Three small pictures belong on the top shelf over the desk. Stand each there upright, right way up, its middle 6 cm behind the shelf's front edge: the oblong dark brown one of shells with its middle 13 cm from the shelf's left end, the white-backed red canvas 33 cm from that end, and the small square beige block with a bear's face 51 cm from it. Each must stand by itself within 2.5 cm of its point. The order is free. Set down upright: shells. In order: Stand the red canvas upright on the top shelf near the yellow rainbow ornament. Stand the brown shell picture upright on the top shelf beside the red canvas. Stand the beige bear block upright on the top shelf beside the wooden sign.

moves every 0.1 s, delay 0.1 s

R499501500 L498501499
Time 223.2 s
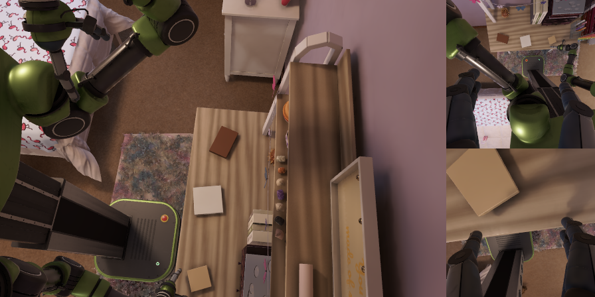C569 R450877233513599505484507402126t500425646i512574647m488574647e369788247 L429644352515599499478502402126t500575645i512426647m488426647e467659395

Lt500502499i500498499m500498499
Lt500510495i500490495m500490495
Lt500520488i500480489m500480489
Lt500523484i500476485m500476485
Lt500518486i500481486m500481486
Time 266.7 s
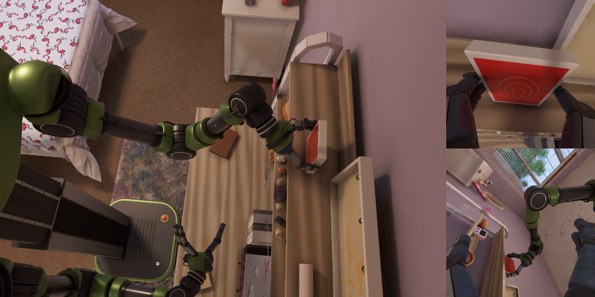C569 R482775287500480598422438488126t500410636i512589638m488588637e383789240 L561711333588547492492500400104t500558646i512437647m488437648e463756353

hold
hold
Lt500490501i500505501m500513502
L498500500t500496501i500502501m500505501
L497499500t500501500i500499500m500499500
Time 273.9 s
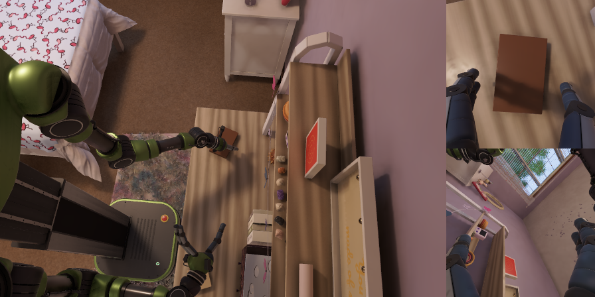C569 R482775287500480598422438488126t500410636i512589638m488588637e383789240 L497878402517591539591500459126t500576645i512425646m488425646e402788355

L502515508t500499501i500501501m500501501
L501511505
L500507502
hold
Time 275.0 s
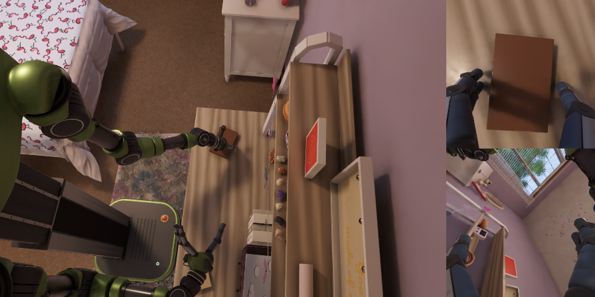C569 R482775287500480598422438488126t500410636i512589638m488588637e383789240 L498884405518591539591500459121t500570646i512431647m488432647e408787358

Lt500496500i500504500m500505500
Lt500496500i500503500m500505500
Lt500496499i500503499m500505500
Lt500496499i500503499m500505500
Lt500496499i500504499m500506500
Lt500495500i500505500m500506500
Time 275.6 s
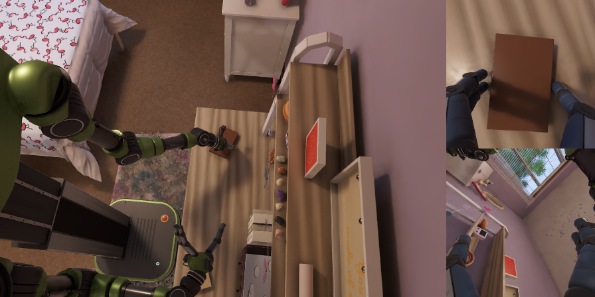C569 R482775287500480598422438488126t500410636i512589638m488588637e383789240 L498884405517591539591500459106t500561645i512439646m488439646e408787358

Lt500494500i500506500m500506500
Lt500494500i500506500m500506500
Lt500494500i500506500m500507500
Lt500500501i500506500m500507500
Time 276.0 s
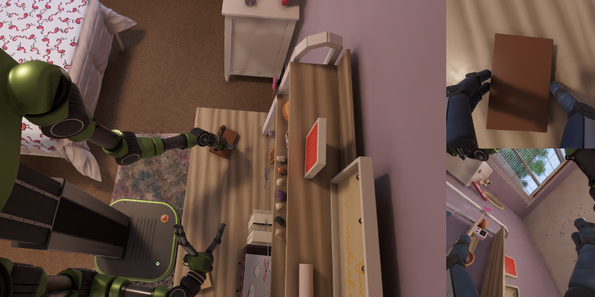C569 R482775287500480598422438488126t500410636i512589638m488588637e383789240 L498884405517591539591500459093t500555645i512445646m488444646e408787358

Li500501501m500507501
Lt500492501i500505501
Lt500479500i500512501m500512502
Lt500469497i500520499m500520500
Lt500469496i500524499m500523499
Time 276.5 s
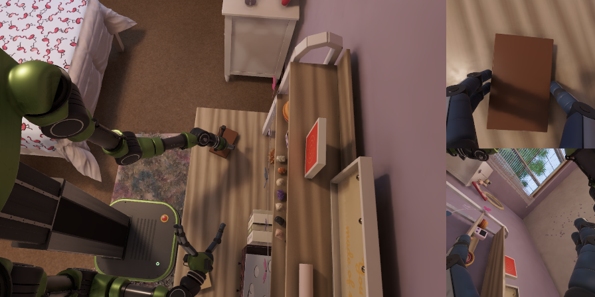C569 R482775287500480598422438488126t500410636i512589638m488588637e383789240 L498884405517591539591500459090t500554646i512447647m488447646e408787358

Lt500470497m500524500
Lt500471497
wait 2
Rt500507505i500490506m500493505 L499496500
Rt500511507i500486508m500489507 L499490500
Rt500511507i500486507m500489507 L500479500
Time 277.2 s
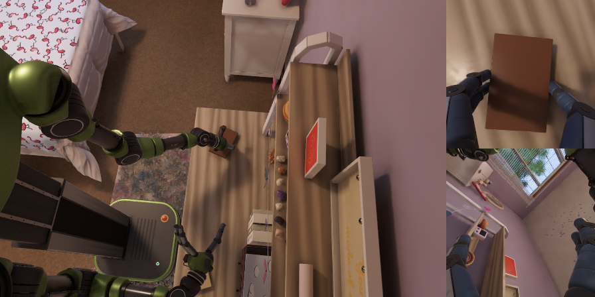C569 R482775287500480598422438488126t500412637i512587639m488587638e383789240 L498884405517591539591500459089t500552645i512446647m488446646e407787358

R499501500t500511505i500488504m500489505 L500470500499501500500
R499506505499501501500t500510503i500490502m500490503 L499458497496501501500
R501512511498502503500t500509502i500487501m500491502 L499450494491501501500
R502520520496504505500t500514501i500487501m500487501 L500451489486502502500
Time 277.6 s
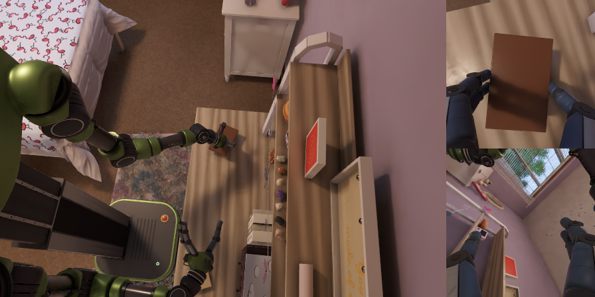C569 R482776288500481598422438488126t500426645i512570646m488573646e383789240 L498874404518591537591500458089t500552645i512446647m488446646e402788356

R503526527495505506500t500512500i500488500m500487500 L501456487483504502500
R504532533493506507500t500511500i500488500m500488500 L502461484481506502500
R504535536493507508500t500511500i500490500m500488500 L503462483480508501500
R504539539492508508500t500510500i500495500m500495500 L503462483480508500500
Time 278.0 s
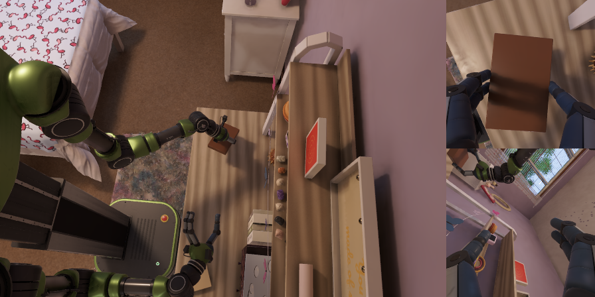C569 R483784297507486599426432496098t500441646i512555647m488558647e381789240 L499857400517597518589493455089t500552645i512446647m488446646e400788355

R503541541492508508500t500504500i500497500m500495500 L502462483480508499500
R504542542492508508500t500499500i500499500m500499500 L501463484481507499500
R504543542492508509500t500504500i500495500m500495500 L500464484482507500500
R505543543492508509500t500502500i500499500m500497500 L499467485483506501500
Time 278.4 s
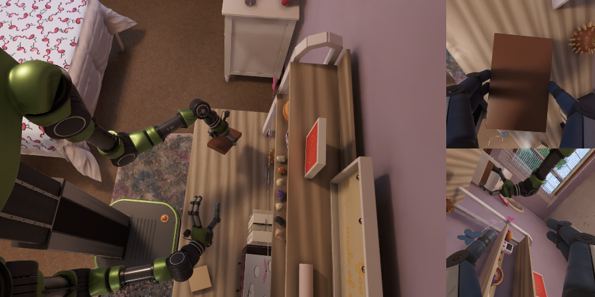C569 R485798312517497599434425509084t500448646i512549647m488551647e380789240 L500844393518598493584481450089t500552645i512446647m488446646e403788358

R505542542493508508500t500505500i500496500m500496500 L500468485484505501500
R504539539493507507500t500500499i500501500m500499500 L500471486484505501500
R503535534494506506500 L500472486485505501500
R502530528495505505500t500499500 L500476488487505500500
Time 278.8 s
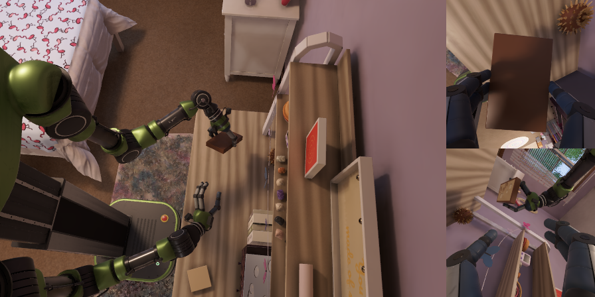C569 R488814327526508596443420521077t500452646i512546647m488547647e385789241 L500832387516595473581472449089t500552645i512446647m488446646e406787361

R501525522496505504500 L499480490488505500500
R500518516497504503500 L499484493491504500500
R499513511497503502500 L499488494493503500500
R499507506 L499493496
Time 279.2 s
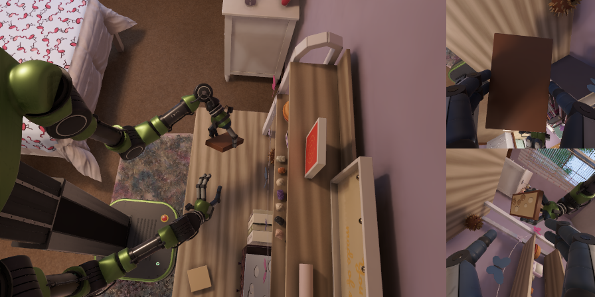C569 R489823336531514594449419529079t500451645i512547647m488547647e389789244 L500824384514590458578464449089t500552645i512446647m488446646e409786364

R499503502
hold
hold
R499497502499500502500t500504500i500496500m500496500 L499499499500499500500
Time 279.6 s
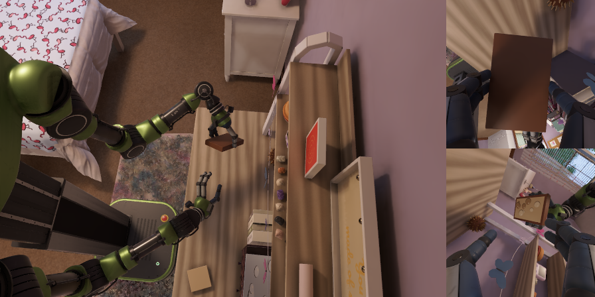C569 R489825338532516593450419531079t500451646i512547647m488547647e390789245 L500823383513588455578462449089t500552645i512446647m488446646e410786364

R499492506497500504500t500512500i500488500m500488500 L499498500500497500500
R499484512494501506500t500512500i500488500m500488500 L498496500501493499500
R498478517492503507500t500503500i500499500m500499500 L498493501502489499500
R498473522490506508500t500505500i500496500m500496500 L498491500503485499500
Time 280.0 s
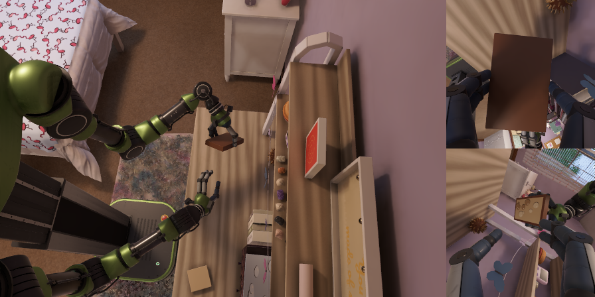C569 R489821341531522592455418535059t500462646i512537647m488537647e392788246 L500822383516589456580462453089t500552645i512446647m488446646e409786364

R497469527489507509500i500496500m500496500 L498489501503482500500
R496467530487508510500t500505499i500496499m500496499 L497489500503483500500
R496465531486509511500t500511498i500491499m500491499 L498490501502485499500
R497467531485509512500t500502500i500498500m500498500 L498492501502488499500
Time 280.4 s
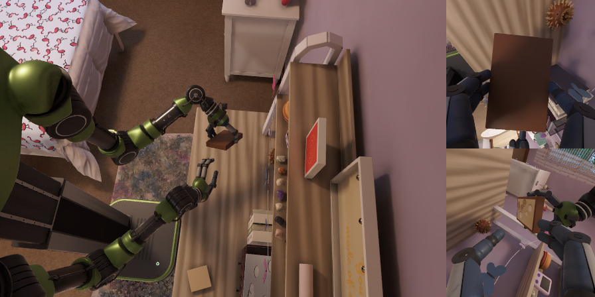C569 R488811350536538585468420550051t500466645i512534646m488534646e397787252 L500818384524590464588464469089t500552645i512446647m488446646e403788359

R499472531486510511500t500498501 L499495500501490499500
R505487534488508509500 L499496500501494499500
R511503536492506506500 L498498499501496500500
R513512531
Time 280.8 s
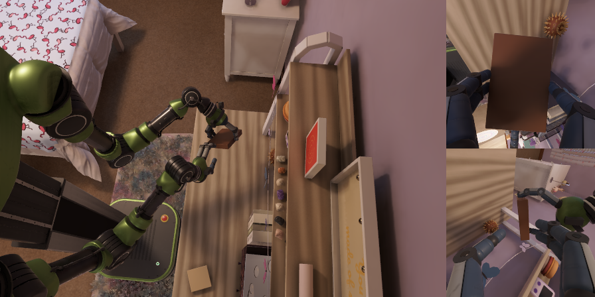C569 R489803362539556573484426565049t500466646i512532647m488532646e407782267 L500816384529590468590463478089t500552645i512446647m488446646e399788356

R511514523498501501500 L499500499
R508513515
R506510511500500500500
R504509508
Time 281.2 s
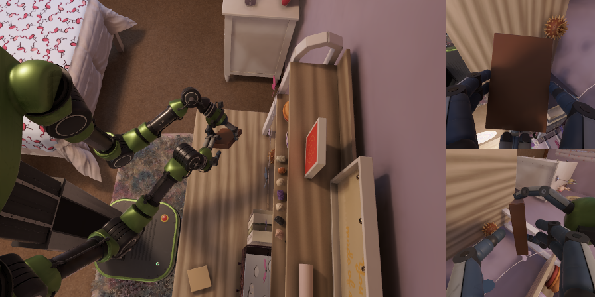C569 R493808371539559571486428568050t500466646i512532647m488532646e414776277 L500816384529590469591464479089t500552645i512446647m488446646e398789355

R503506506
hold
R500501501
hold
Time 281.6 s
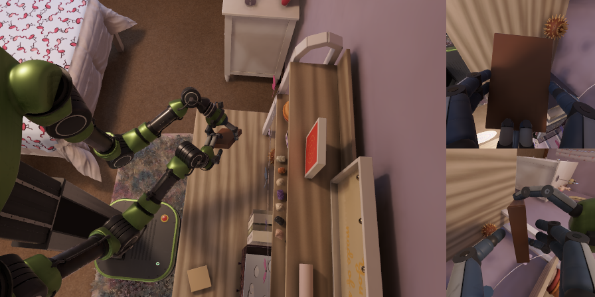C569 R494810373539559571486428568050t500466646i512532647m488532646e415775279 L500816384529590469591464479089t500552645i512446647m488446646e398789355

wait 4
L498499498
hold
hold
L499500499
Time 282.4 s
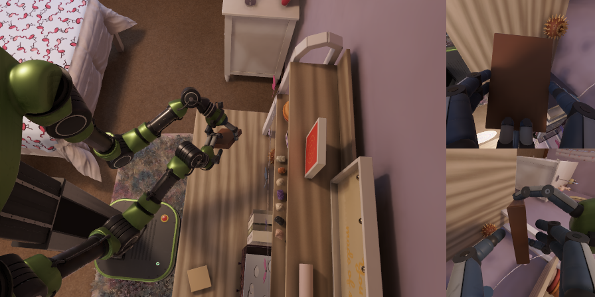C569 R494810373539559571486427568050t500466646i512532647m488532646e415775279 L499816384529590469591464479089t500552645i512446647m488446646e398789355

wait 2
Rt500505500i500495500m500495500
hold
Rt500506500i500495500
Rt500506500i500495500m500495500
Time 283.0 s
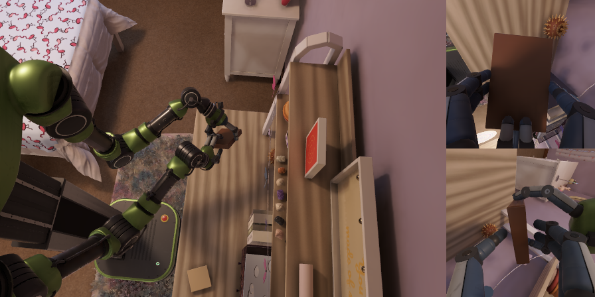C569 R494810373539559571486428568042t500470646i512529647m488529646e415775279 L500816384529590469591464479089t500552645i512446647m488446646e398789355

Rt500506500i500495500m500495500
Rt500506500i500495500
Rt500506500i500495500m500496500
Rt500506500i500495500m500496500
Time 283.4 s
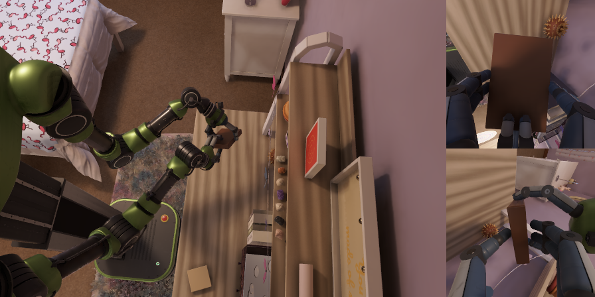C569 R494810373539559571486427568029t500477646i512523647m488524646e415775279 L500816384529590469591464479089t500552645i512446647m488446646e398789355

Rt500506500i500495500m500496500
Rt500506500i500495500m500496500
Rt500501499i500495500m500496500
Ri500500499m500496500
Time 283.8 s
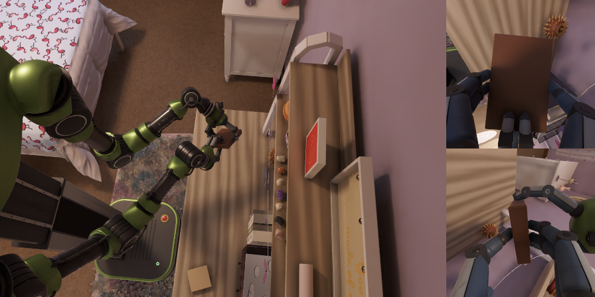C569 R494810373539559571486428568020t500482646i512519647m488519646e415775279 L500816384529590469591464479089t500552645i512446647m488446646e398789355

Rt500507498i500496499m500498500
Rt500517494i500490497m500492497
Rt500525489i500483494m500485494
Rt500526487i500479492m500481492
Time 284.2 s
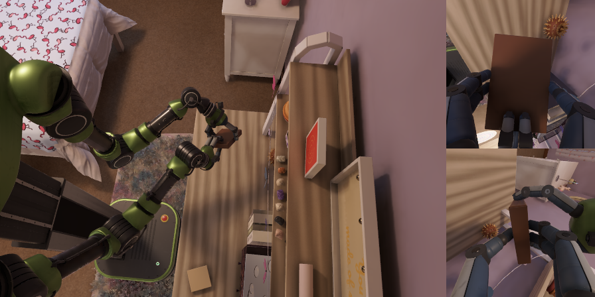C569 R494810373539559571486428568017t500484645i512518647m488518647e415775279 L500816384529590469591464479089t500552645i512446647m488446646e398789355

Ri500479491
Rt500524488
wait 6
Lt500485500i500513501m500512501
L498499499t500500501i500500501m500500501
Lt500502500i500499500m500499500
L498499500t500503500i500498500m500498500
L498499500t500503500i500497500m500497500
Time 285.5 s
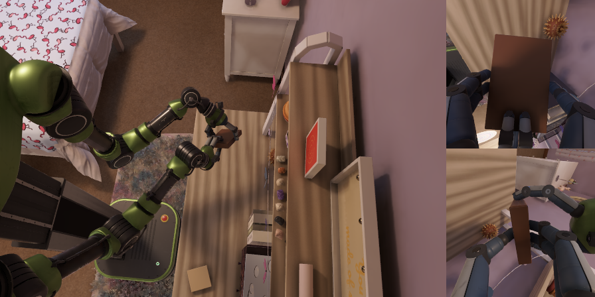C569 R494810373539559571486427567016t500485645i512518647m488518646e415775279 L499816384529590468591464479093t500554645i512444647m488444647e398789355

L498498500t500509500i500492500m500493500
L498496500t500515500i500487500m500487500
L497494501t500512500i500491500m500490500
L496490503
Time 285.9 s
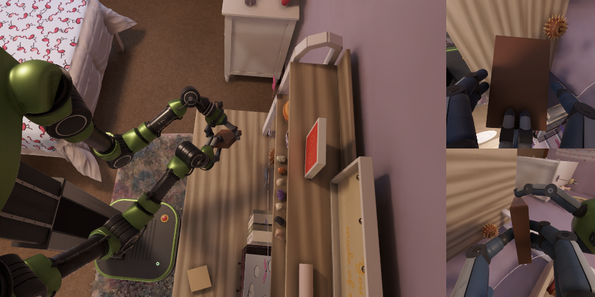C569 R494810373539559571486428568016t500485645i512518647m488518646e415775279 L499815384529590469591464479110t500563646i512436647m488437647e398789355

L494486504
L493483505
Rm500480491 L493482505
L494485504
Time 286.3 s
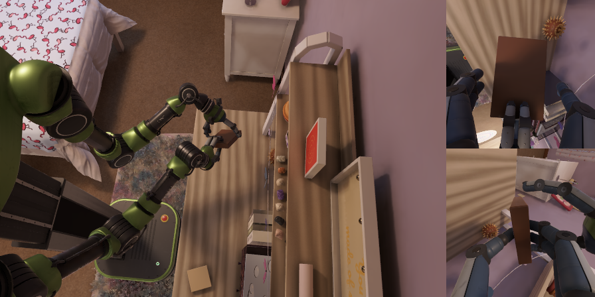C569 R494810373539559571486428568016t500485645i512518647m488518646e415775279 L497810386529590469591464479122t500570645i512432647m488431647e399788356

L496489503
L497494501
hold
hold
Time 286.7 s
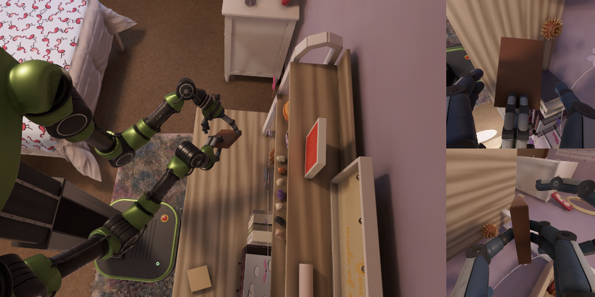C569 R494810373539559571486428568016t500485645i512518647m488518646e415775279 L496806387529590469591464479122t500570645i512432647m488431647e400788357

hold
R498496496502500502500t500523489 L496495503497501499500t500496500i500503500m500504500
R498491492504499504500 L493488507495502499500t500488500i500511500m500512500
R497483488508498507500 L489479512491503499500t500488500
R495477485510497509500 L486473515488503499500t500489500i500510500m500511500
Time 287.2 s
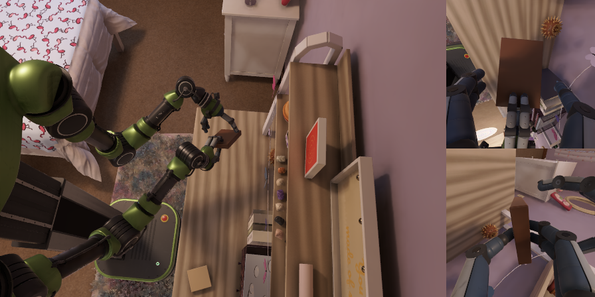C569 R494809372538558572488426566016t500485645i512518647m488518646e415775278 L495804388529589466590463480112t500565646i512436647m488436647e400788358

R493468483514497511500 L483466518485504498500t500489500i500510500m500511500
R491462483516496512500 L481462520484505498500t500488500i500510500m500511500
R490457483518495513500 L480460519483507497500t500489500i500510500m500511500
R489455484518495513500 L480459517483508497500t500489500i500510500m500511500
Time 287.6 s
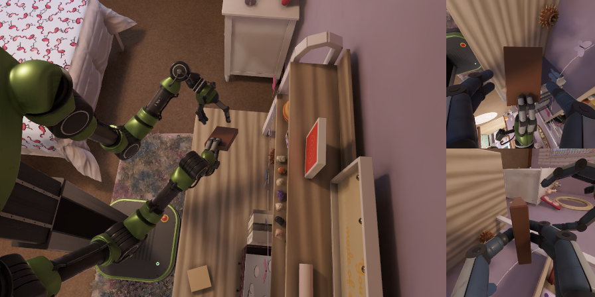C569 R492798367528551581496416554016t500485645i512518647m488518646e416777272 L490793394529582450589457482083t500550646i512449647m488450647e404787365

R489452485519495512500 L482460514482509496500t500488500i500511500m500512500
R488450487520495512500 L485459511482509496500t500495500i500511500m500510500
R487450488520494511500 L489460507481510496500t500495500i500505500m500505500
R487451489519494511500 L492460504481511496500t500497500i500505500m500503500
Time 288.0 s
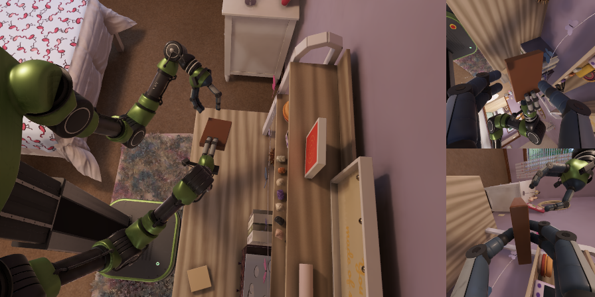C569 R488781362517535592507406534016t500485645i512518647m488518646e417779267 L484778400527567431585449484058t500537646i512462647m488464647e409784375

R487453489518495511500 L495461501481512497500t500493499i500504499m500504499
R488455491517495511500 L497461499481512497500t500498500m500502500
R488457492516495510500 L500462497481513498500i500501500
R489459492516495510500 L501463495481514498500
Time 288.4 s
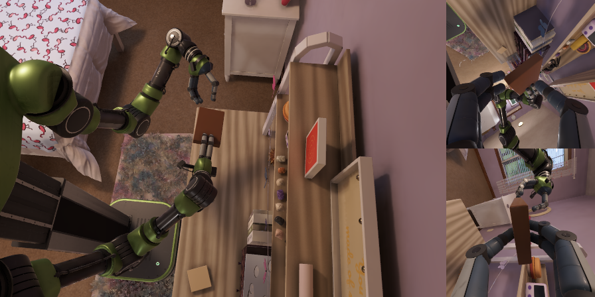C569 R484763359507516598519403514016t500485645i512518647m488518646e419779264 L482763400519548414580442485048t500532645i512467646m488468646e413780384

R489462493515496510500 L503464493482514498500t500501500
R489464493514496510500 L503464492483515498500
R489466493513496509500 L504465491483515499500
R489468493513495509500 L504465491483516499500
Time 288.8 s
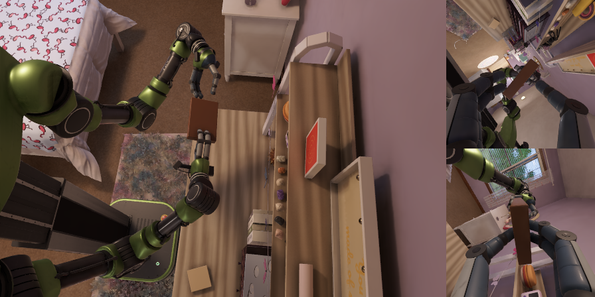C569 R480749357502499600531405498016t500485645i512518647m488518646e421778262 L483749398504527404576436485050t500534646i512467647m488467647e419776389

R489469493512495508500 L504466490484516500500
R489469494512495508500 L504466489485517500500
R490470493512495508500 L503468489486517500500
R490471493512495508500 L503468488486518499500
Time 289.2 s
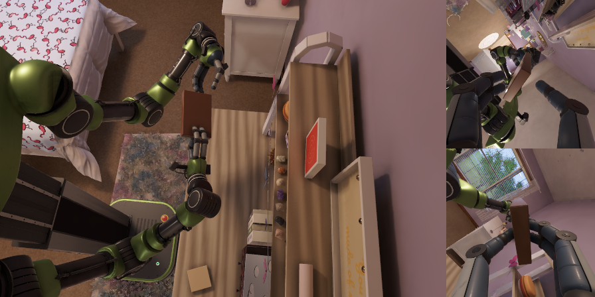C569 R477737355497484599542410487016t500485645i512518647m488518646e422778262 L484736395484508402572433483050t500534646i512467647m488467647e427772391

R490472492511496508500 L502469488486518499500
R489473492511496508500 L501469487487519500500
R489474492511495508500 L498470485488520500500
R489475492510495507500 L495471482489520500500
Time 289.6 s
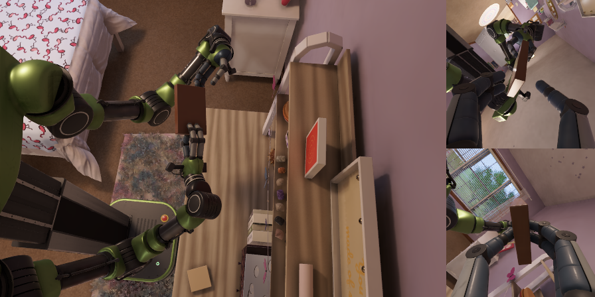C569 R474726352494471595552417478016t500485645i512518647m488518646e423778261 L485724392463492408567429479050t500534646i512467647m488467647e434769390

R490478492509495506500t500522490i500478491m500480491 L487473474491517499500
R492483493508496504500 L480476468493514499500
R494490495 L477483468
L479490473498504500500
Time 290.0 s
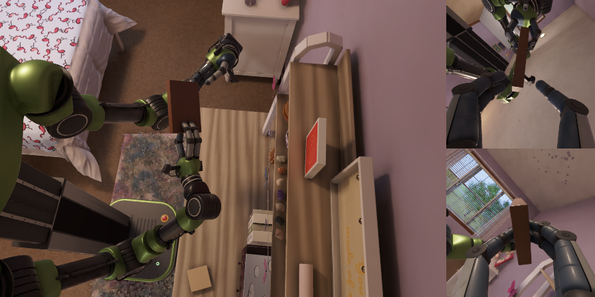C569 R471718350492460591560425472016t500485645i512518647m488518646e423778261 L482714384443482420561426473050t500534646i512467647m488467647e438769385

L483495479
L487497484
L490498488
L493498491
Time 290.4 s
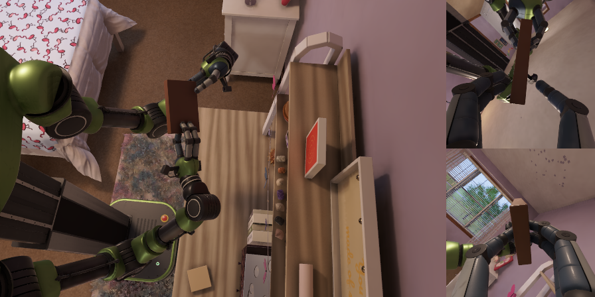C569 R470717349491458590560425471016t500485645i512518647m488518646e423778261 L475711376440481422560425472050t500534646i512467647m488467647e433774379

L495499493
hold
hold
hold
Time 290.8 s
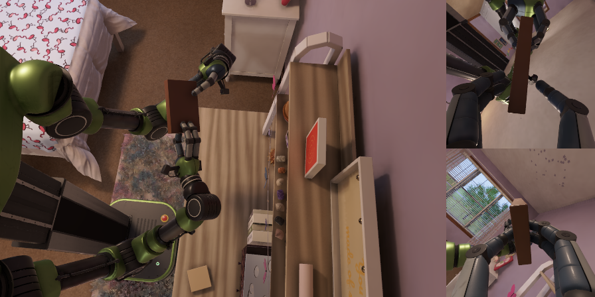C569 R470717349491458590560426471016t500485645i512518647m488518646e423778261 L474710374441481422561425472050t500534646i512467647m488467647e433775379

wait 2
Lt500496500i500505500m500505500
Lt500495500
Lt500495500i500506500m500505500
Lt500495500i500506500m500506500
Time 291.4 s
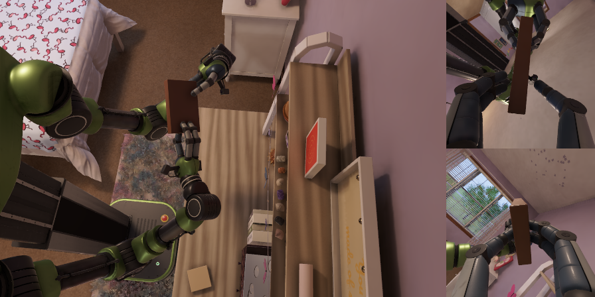C569 R470717349491458590560426471016t500485645i512518647m488518646e423778261 L474711374441481422561425472043t500530646i512470647m488471647e433775379

Lt500495500i500506500m500506500
Lt500495500i500506500m500505500
Lt500495500i500506500m500506500
Lt500495500i500506500m500506500
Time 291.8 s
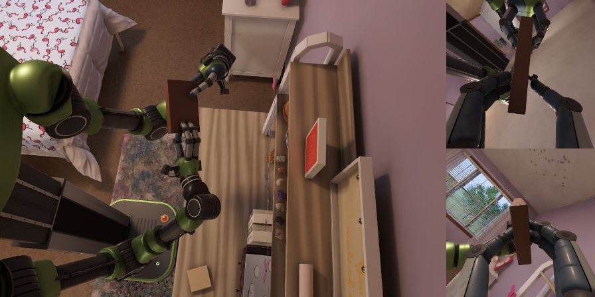C569 R470717349491458590560425471016t500485645i512518647m488518646e423778261 L474711374441481422561425472029t500524646i512478647m488478647e433775379

Lt500495500i500506500m500506500
Lt500495500i500506500m500506500
Lt500495500i500506500m500500499
Lt500499499i500502499m500502499
Lt500490496i500508497m500509497
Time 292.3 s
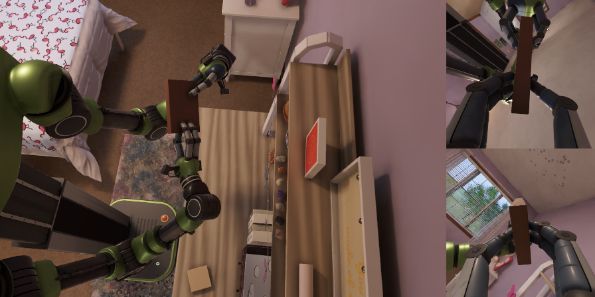C569 R470717349491458590560426471016t500485645i512517646m488518646e423778261 L474711374441481422561425472020t500519646i512483648m488482647e433775379

Lt500481491i500516493m500517494
Lt500475488i500521491m500521492
hold
Lt500477489m500520492
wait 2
R498501498t500511496i500489496m500490496
Rt500499500i500499500m500499500 L498500500
R498501497t500499500i500501500m500501500 L498499501
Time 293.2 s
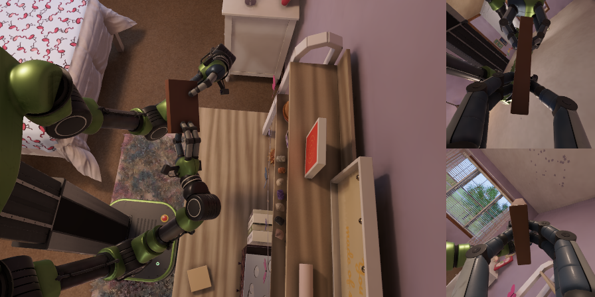C569 R470717349491458590560426471016t500484645i512518647m488518646e423778261 L474711374440481422560425472016t500517644i512484647m488484646e433775379

R498501497t500498500i500503500m500503500
R498501496t500497500i500504500m500504500 L499499501
R499502496t500491500i500508500m500508500
R499503494t500483500i500515500m500516501 L498499501
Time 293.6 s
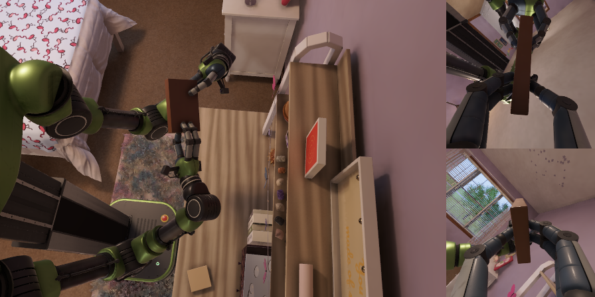C569 R470717349491458590560426471023t500481646i512521647m488521646e423778261 L474710374441481422561425472016t500517644i512484647m488484646e433775379

R499505490t500478500i500521500m500522501 L498498503
R500510480t500475500i500525500m500526500 L497495508499500500500
R501516470499501499500t500473499i500526499m500527499 L497493512498501500500
R501524466497503496500t500473499i500523499m500528499 L499490510492504500500
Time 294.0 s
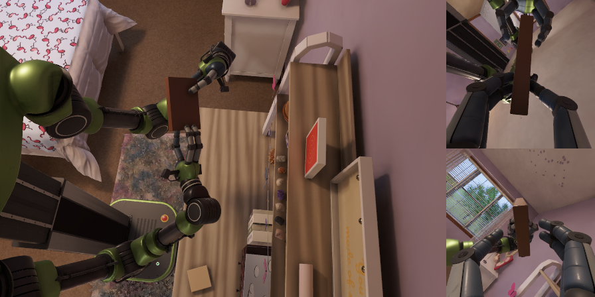C569 R470719346491458590560426471067t500458646i512542648m488543647e422779259 L474709376441481422560425472016t500517644i512484647m488484646e433774380

R499529468495505493500t500480500i500520499m500518500 L501490504485507501500
R498532473494506491500t500487500i500513500m500511500 L504490498481509501500
R497532477493507491500i500507500m500503500 L505492496479510501500
R497531481493507491500 L505493495479510501500
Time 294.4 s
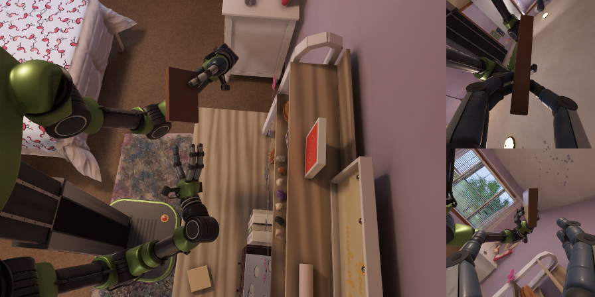C569 R471728335493463593554420472122t500430646i512569647m488570647e416782252 L474706379436470430559422479016t500517644i512484647m488484646e434774379

R497531482492507490500 L505494495479510502500
R496530483492507490500 L506495495479510502500
R496531483491507490500 L507496495479510502500
R496530483491506491500 L507497495479510502500
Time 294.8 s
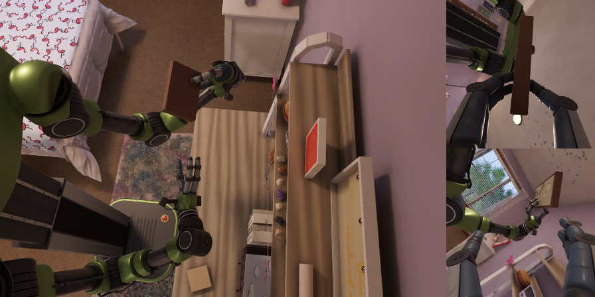C569 R471739329498472596541412476126t500428646i512571647m488570647e408785248 L477703378429453448559419493016t500517644i512484647m488484646e434776372

R496530483491506491500 L508497495479511503500
R495530482490506491500 L509498495480511504500
R495531482490506491500 L510498495480511504500
R494531482489505490500 L510499495480511504500
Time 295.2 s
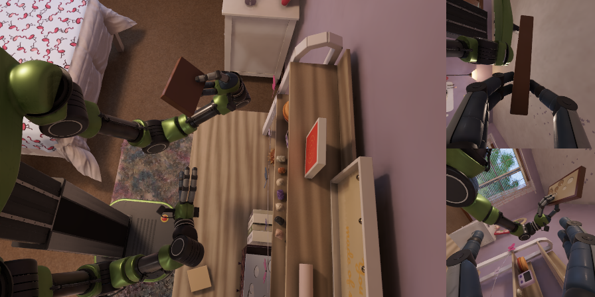C569 R470750323503483599529406483126t500428646i512571647m488570647e401787245 L480701378425440472561421506016t500517644i512484647m488484646e434778365

R495531482489505491500 L511500495480511504500
R494531481489505491500 L512500494480511504500
R494532481488505491500 L513500494481511504500
R494532481488505491500 L513500493481512503500
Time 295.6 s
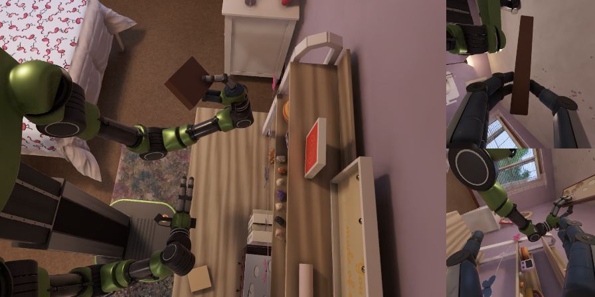C569 R468761316508496600517402494126t500428646i512571647m488570647e393788243 L485701377426433497566426516016t500517644i512484647m488484646e434779359

R494532480487504492500 L514500493481512503500
R494532480487504492500 L514499493480512503500
R493532479487504492500 L515499493480512504500
R493532479487504492500 L515499494480512503500
